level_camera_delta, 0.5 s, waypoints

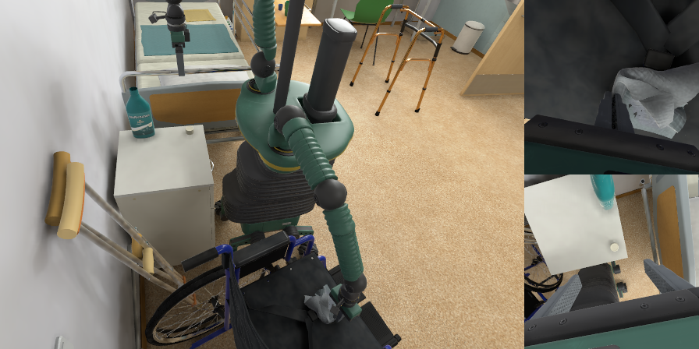R -269 625 1152, 0 100 0, -24 0 97, 110. L 403 1175 383, 5 99 -10, -49 11 87, 3. Base. Camera 1708, 7 73 68, 100 -10 0

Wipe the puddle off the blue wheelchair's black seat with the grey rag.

R499500500500500500500 L490444517500500500502 B501500500
